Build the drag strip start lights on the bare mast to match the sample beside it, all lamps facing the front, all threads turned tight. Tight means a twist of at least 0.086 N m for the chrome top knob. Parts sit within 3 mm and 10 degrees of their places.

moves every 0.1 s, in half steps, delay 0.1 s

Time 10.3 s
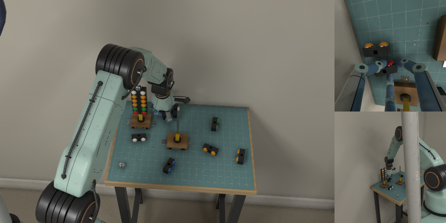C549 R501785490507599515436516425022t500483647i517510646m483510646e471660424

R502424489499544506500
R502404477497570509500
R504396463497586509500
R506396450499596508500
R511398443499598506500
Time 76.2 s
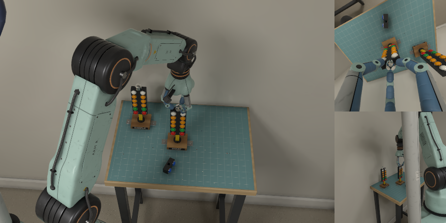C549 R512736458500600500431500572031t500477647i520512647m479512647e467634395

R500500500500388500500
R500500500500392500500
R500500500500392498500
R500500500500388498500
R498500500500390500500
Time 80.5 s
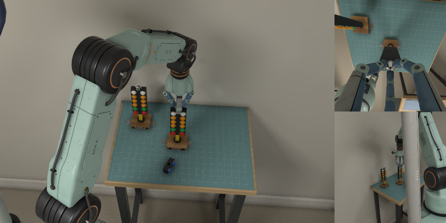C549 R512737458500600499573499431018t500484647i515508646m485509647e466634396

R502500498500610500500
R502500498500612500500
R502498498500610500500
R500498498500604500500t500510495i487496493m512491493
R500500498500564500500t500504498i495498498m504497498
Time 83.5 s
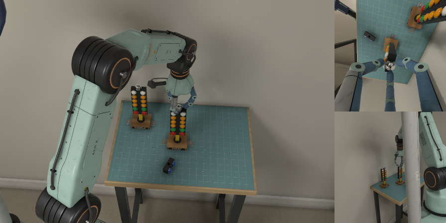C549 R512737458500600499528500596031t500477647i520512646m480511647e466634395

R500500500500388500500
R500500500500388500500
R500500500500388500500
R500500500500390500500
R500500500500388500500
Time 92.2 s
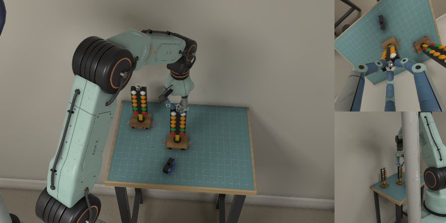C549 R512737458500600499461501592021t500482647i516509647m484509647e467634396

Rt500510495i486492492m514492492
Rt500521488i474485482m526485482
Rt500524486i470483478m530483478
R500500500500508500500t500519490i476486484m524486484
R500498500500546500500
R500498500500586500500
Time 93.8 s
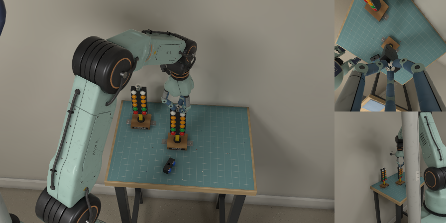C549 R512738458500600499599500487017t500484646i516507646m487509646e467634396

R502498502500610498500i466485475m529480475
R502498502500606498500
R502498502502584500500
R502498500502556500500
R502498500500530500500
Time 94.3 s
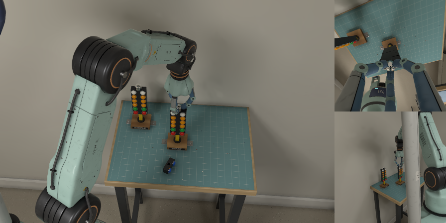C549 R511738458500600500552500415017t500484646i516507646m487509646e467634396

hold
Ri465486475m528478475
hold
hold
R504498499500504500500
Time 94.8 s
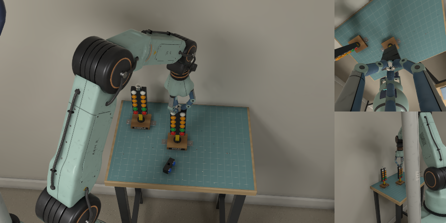C549 R511738458500600499544500410017t500484646i515507646m487508646e467634396

R504498499500510500500
R502498500500524498500
R502498500500534498500
R504498499500524500500
R504498499500510500500i464488474m527476475
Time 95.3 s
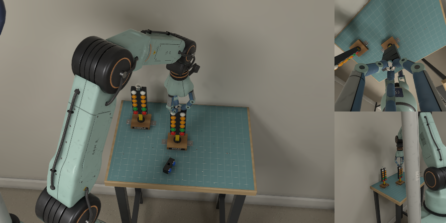C549 R511738458500600499527499404017t500484646i516506646m488510646e467634396

hold
hold
R502498500500524500500
R502498500500546500500t501526483i467485475m531480474
R500498498500552500500t501524486i472485479m530483478
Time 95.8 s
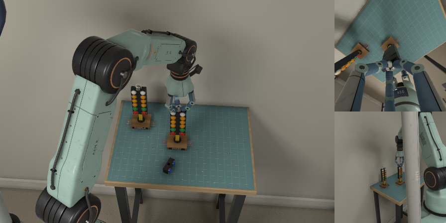C549 R512738458500600499513499401017t500484646i512510645m484505646e467634396

R500498498500544500500t501519490i480487486m525487484
R500498498500526500500m525487484
Ri479487486
R500498500500502500500t500521488i477487484m526486482
Rt500523486i474485481m529484479
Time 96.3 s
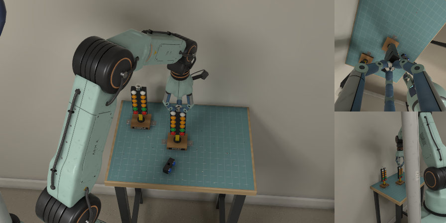C549 R512738458500600499487499401017t500484646i513509646m484506646e467634396

Rt500526484i471483477m532483475
Rt500527483i470482476m534482474
hold
Rt500521488i476485483m528486481
R500496498t500519490i479486486m525487484
hold
Rt500520488i477485483m527487482
Rt500520489i478486485m526487484
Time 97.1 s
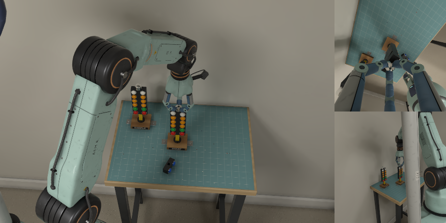C549 R512738458500600499487499401017t500483646i514509646m484507646e467634396

Rt500521488i477485483m527487482
R500496500500508500500t500524485i473483479m531484477
R500496500500522500500t500527483i470481475m534483473
R500496498500534498500
R502496498500540498500
R502496498500534500500i468483475m532480474
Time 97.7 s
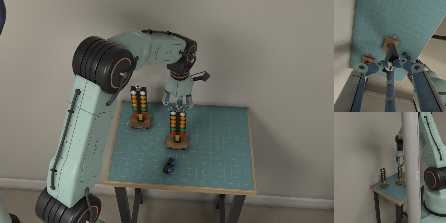C549 R511738458500600499469499405017t500484646i515506646m487509646e467634396

R502496498500518500500
Ri466486475m529478475
hold
Ri465488474m528477475
Rt500514493i481493490m515487490
Rt500499500i500499500m501500500
Rt500498500i502501500m498501500
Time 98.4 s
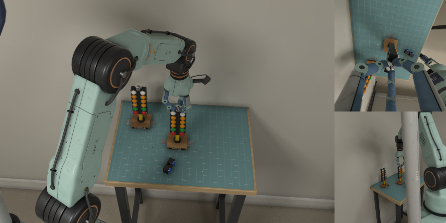C549 R511738458500600499458500409019t500483646i517505646m488511646e467634396

Rt500496500i503502500m497502500
Rt500497499i503502499m497502499
hold
Ri502501500
Rt500499501i501502501m497500501
R500500500500474500500t500499501i500503501
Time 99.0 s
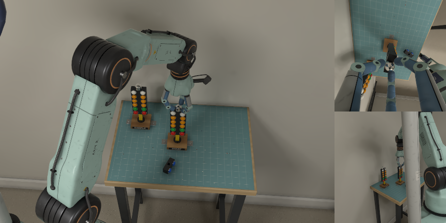C549 R512737458500600499458500409027t500478645i521507646m483513646e467634396

R500500500500428500500t500499501i499503501
R500500500500394500500t500499500i499503500m498499500
R500500500500386500500t500499500
R500500500500384500500
R500500500500384500500
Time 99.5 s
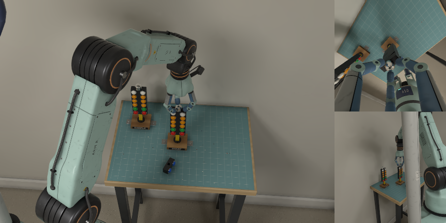C549 R512737458501600500535499406030t500477646i520511647m480512647e466634396

R500502500500410500500
R500502500500458500500
R500500500
hold
R500500500500500500500
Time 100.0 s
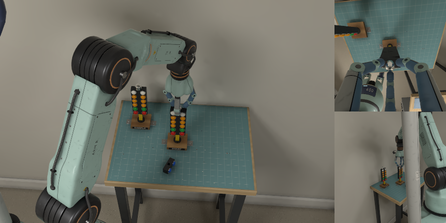C549 R512737458501600500577499436031t500477646i520512646m480512647e466634396

hold
R500500500
hold
hold
R500502500
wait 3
Rt500504500i496498500m504497500
hold
Rt500504500i496498500m505497500
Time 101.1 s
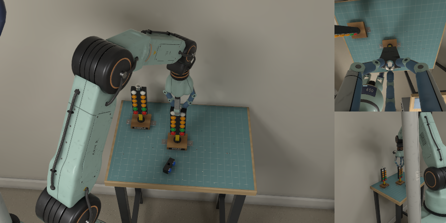C549 R512738458501600500577499436027t500479646i518511647m481511647e467634396

Rt500504500i496497500m505497500
Rt500499500i496497500m505498500
Rt500501500i499500500m502499499
Rt500511495i487493493m514492492
Rt500522488i475486482m526485481
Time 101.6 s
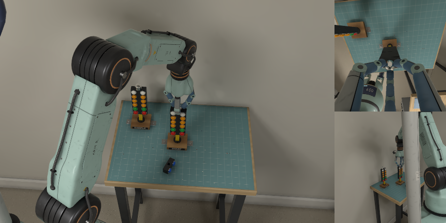C549 R512738458501600500577499436019t500481647i515509647m485508647e467634396

Rt500528483i467481473m534481472
Rm533481473
R500498500500520500500i469481475
R500498500500558500500t500521489i475484482m527485481
R500498500500574500500t500518491i477487485m523486484
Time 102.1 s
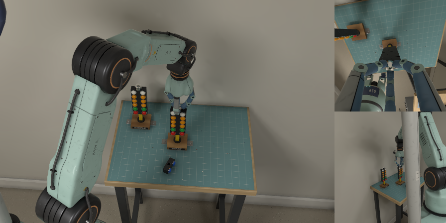C549 R512738458500600499563499422017t500483646i515506646m488509646e467634396

R500498502500564500500t500520490i474489483m523483483
R502498502500542500500t500523487i469488479m525480480
Rt500525485i467486475m527478476
Rt500526484i466485474m529478474
Ri466486474m528477475
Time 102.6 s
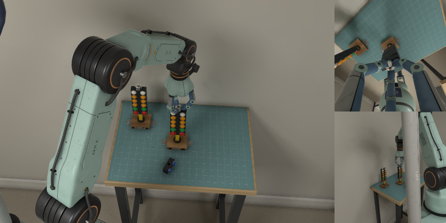C549 R511738458500600499535499406017t500483646i515506646m488510646e467634396

Ri465486474
R502498502500502500500
R502498502500506500500
R502498502500518500500
R502498502502534500500i465487474m528476475
R502498502502532500500
R502498500500516500500
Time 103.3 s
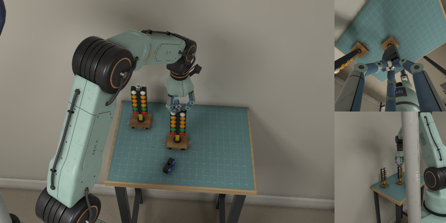C549 R512738458500600500518500402017t500483645i514507646m487509646e467634396

hold
hold
R500498500500524500500i469483475m531479474
R500498500500548500500
R500498502500552500500
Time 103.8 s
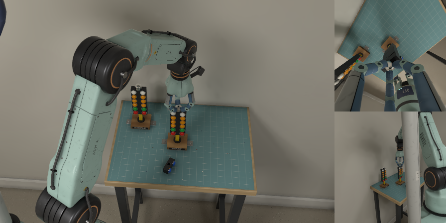C549 R512738458500600499507499400017t500483646i513509646m485506646e467634396

R500498502500546500500
R500498500502528498500m532480473
hold
R500498502500500500500
hold
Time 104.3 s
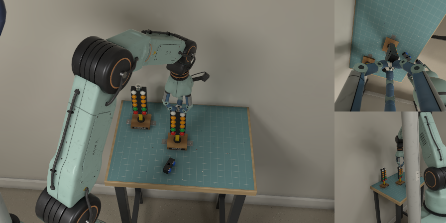C549 R512738458500600500476500403017t500483645i513509646m486507646e467634396

hold
R500498500500502500500
R500498500500508500500
R500498502500522500500
R500498500500534498500
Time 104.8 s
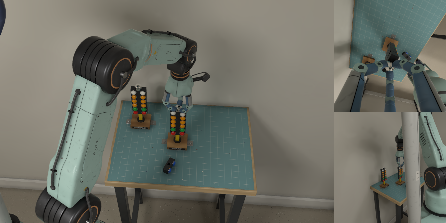C549 R512738458500600499472499404017t500483645i513509646m486507646e467634396

R502498500502526498500
hold
R502498502500502500500i469482475
hold
hold
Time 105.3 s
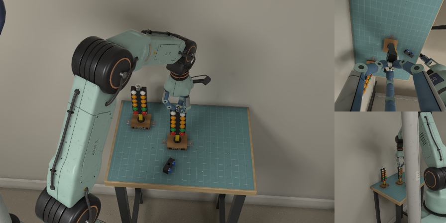C549 R512738458500600499458499409016t500483645i513508646m486507646e467634396

Rt500520489i475486482m525484481
Rt500507497i491495495m509494495
Rt500499500i501500500m499500500
Rt500497500i502501500m498501500
Rt500496500i503502500m497501500
R500500500
Rt500499500
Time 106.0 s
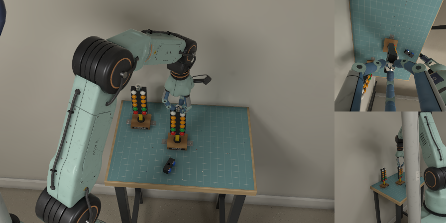C549 R512737458500600499458500409026t500479646i517511646m482510647e467634396

hold
R500500500500492500500t500499500i502501500m498502500
R500500500500452500500i503501500
R500500500500408500500t500498501
R500500500500388500500
R500498500500384500500
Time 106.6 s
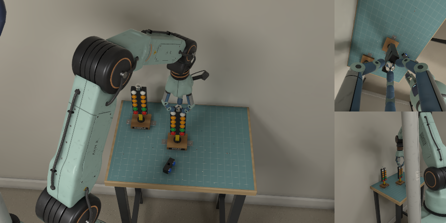C549 R512737458500600500492500400030t500478646i519512646m480511647e467634396

R500498498500384500500
R500498498500382500500
R500500500500384500500
R500500500498384500500
R500500500498382500500
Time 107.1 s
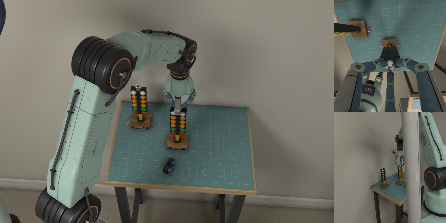C549 R512737458500600500590500457031t500477647i520512646m480512647e467634396

R500500500500384500500
R500498500500386500500
R500498500500386500500
R500500502500384500500
R500500500500384500500
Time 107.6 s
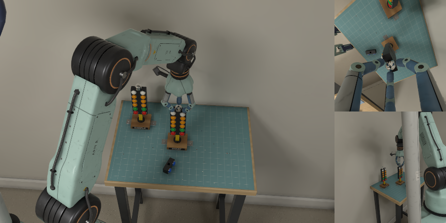C549 R512737458500600500580500560031t500477647i520512646m480512647e466634395

R500500500498384500500
R500500500498384500500
R500500500500382500500
R500500500500382500500
R500500500500382500500
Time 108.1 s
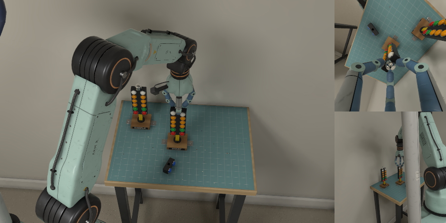C549 R512737458500600500483500598031t500477647i520512646m480512647e466634395

R500502500500384500500
R500502500500386500500
R500502500500392500500
R500500500500434500500
hold
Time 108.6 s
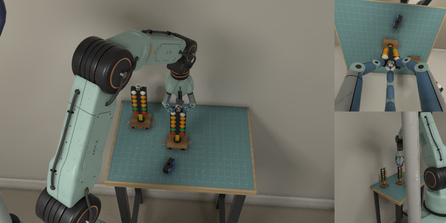C549 R512737458500600500407500537031t500477647i520512646m480512647e467634396

R500500500500496500500
hold
hold
Rt500505500i497498501m505497500
hold
Rt500505500i496497500m505497500
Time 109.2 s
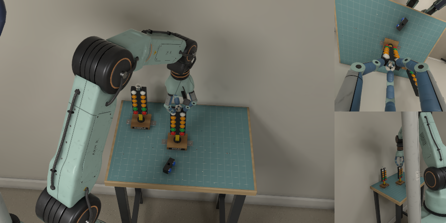C549 R512737458500600500405500532027t500479647i519511647m482511647e467634396

Rt500505500i495497500m505497500
Rt500505500i495497500m501499499
Rt500505498i494496497m508495496
R500500500t500514492i481489488m521488487
Rt500520488i475485482m528484481
